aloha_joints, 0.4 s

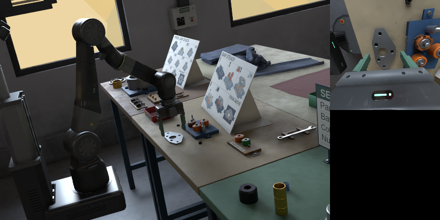R joints -20 25 103 0 52 -75, 448 71 39, 0 0 -100, 100 9 0, 88. Torso joints 411. Base. Camera 116 -1507 697, 18 93 -33, 95 -25 -17
[-0.345, 0.429, 1.802, 0.002, 0.908, -1.314, 0.80, 0.411, 0.000, 0.000, 0.000]

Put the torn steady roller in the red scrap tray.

[-0.351, 0.330, 1.726, -0.003, 0.933, -0.846, 0.43, 0.411, 0.000, 0.000, 0.000]
